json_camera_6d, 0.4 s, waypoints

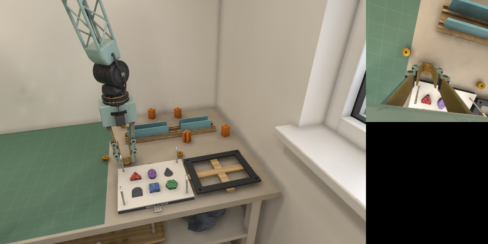R -223 135 954, 3 87 49, 94 -18 28, 33. Base. Camera 1404, -3 -87 -48
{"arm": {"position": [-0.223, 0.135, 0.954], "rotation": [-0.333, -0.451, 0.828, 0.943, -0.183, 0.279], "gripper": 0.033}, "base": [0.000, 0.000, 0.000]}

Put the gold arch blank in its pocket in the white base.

{"arm": {"position": [-0.224, 0.096, 0.931], "rotation": [-0.333, -0.452, 0.828, 0.942, -0.184, 0.279], "gripper": 0.001}, "base": [0.000, 0.000, 0.000]}
